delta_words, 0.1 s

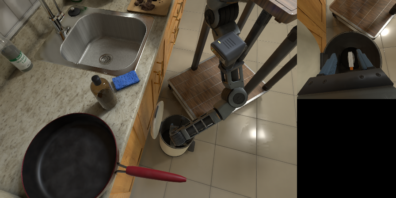R 134 1122 363, 11 83 54, 98 0 -20, 62. Camera 1534, -5 89 46, 100 5 0

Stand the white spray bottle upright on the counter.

R right 4 down 22 away 1 tipnear 3 cw 3 tipleft 1
